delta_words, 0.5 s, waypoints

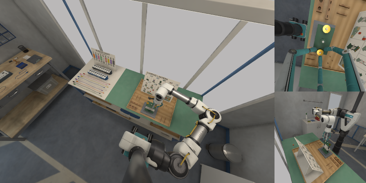R 187 931 329, 0 100 0, 66 0 75, 31, tips 0 -22 199, 19 11 199, -19 11 199. Base. Camera 1137, 0 88 48, 100 0 0

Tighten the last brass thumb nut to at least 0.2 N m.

R down 1 ccw 40 open 1t500500500i500500500m500500500 B500500500
